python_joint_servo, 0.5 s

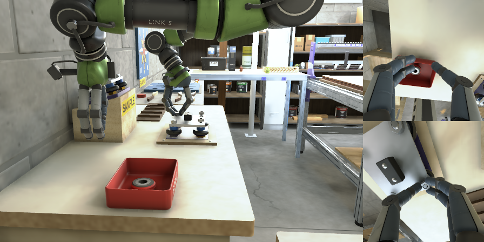R joints -13 41 28 9 -108 14, 577 -92 68, 0 -1 -100, 100 -2 0, 6, tips 0 -11 144, 12 12 145, -12 12 146. L joints 25 19 75 40 -94 90, 562 367 125, 0 0 -100, 38 -93 0, 32, tips 0 25 145, 12 -25 146, -12 -25 147. Torso joints 829. Base. Camera 176 871 291, 36 -90 -24, -93 -37 0
right.servo_j([-0.224, 0.715, 0.483, 0.155, -1.877, 0.236])
right.gripper.move(0.006)
right.move_thumb(0.000, -0.011, 0.144)
right.move_index(0.012, 0.012, 0.145)
right.move_middle(-0.012, 0.012, 0.146)
left.servo_j([0.437, 0.323, 1.307, 0.704, -1.648, 1.567])
left.gripper.move(0.032)
left.move_thumb(0.000, 0.025, 0.145)
left.move_index(0.012, -0.025, 0.146)
left.move_middle(-0.012, -0.025, 0.147)
torso.move(0.829)
base.move(0.000, 0.000, 0.000)

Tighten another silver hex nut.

right.servo_j([-0.121, 0.453, 0.942, 0.672, -1.607, 1.251])
right.gripper.move(0.000)
right.move_thumb(0.000, 0.002, 0.139)
right.move_index(0.012, 0.003, 0.142)
right.move_middle(-0.012, 0.003, 0.142)
left.servo_j([0.437, 0.322, 1.309, 0.704, -1.648, 1.568])
left.move_middle(-0.012, -0.025, 0.146)
